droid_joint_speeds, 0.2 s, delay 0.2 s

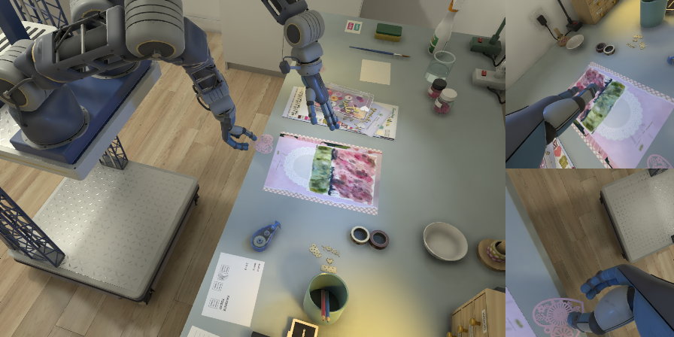R joints -3 60 35 118 68 -33 113, 632 91 6, 79 21 -57, -56 -15 -82, 29, tips 13 18 105, 20 59 105, 6 59 105, -9 34 55. L joints 38 62 58 86 -52 42 26, 780 110 143, -34 -18 -92, -93 17 31, 41, tips 57 -74 72, 29 -122 79, 4 -132 82, -19 -122 82. Torso joints 531. Camera 869 -602 817, -19 58 -79, 95 30 -1

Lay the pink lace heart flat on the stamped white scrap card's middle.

[-0.01, 0.01, -0.01, -0.05, 0.05, 0.02, -0.06, 0.67, -0.003, -0.020, 0.009, 0.002, 0.017, 0.005, 0.002, 0.012, 0.007, 0.000, -0.005, 0.005, 0.00, 0.00, 0.00, 0.00, 0.00, 0.00, 0.00, 0.50, 0.000, 0.000, 0.000, 0.000, 0.000, 0.000, 0.000, 0.000, 0.000, 0.000, 0.000, 0.000, 0.000]
